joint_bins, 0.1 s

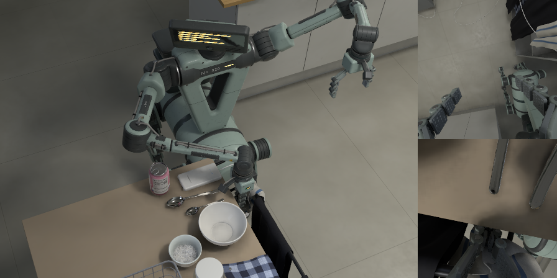R joints 105 33 -105 97 101 -82 152, 552 -103 768, 1 0 -100, -100 0 -1, 2. L joints 152 51 -122 88 -54 111 -147, 469 319 1071, 0 0 -100, 0 -100 0, 116. Torso joints 224. Camera 1522 -692 2458, -58 28 -77, 40 91 2

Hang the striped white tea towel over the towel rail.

128 128 128 128 128 128 128 84 128 128 128 128 128 128 128 255 128
